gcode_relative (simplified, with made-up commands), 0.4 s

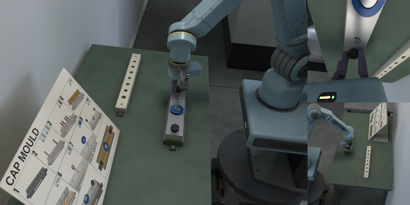R 461 156 71, 1 0 -100, 89 46 0, 24. Camera 470 983 724, 6 -75 -66, -99 -12 5

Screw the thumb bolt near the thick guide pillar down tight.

G91 G1 X-1.0 Y-10.3 Z-1.1 A-0.3 B0.1 C-51.2 S0.1
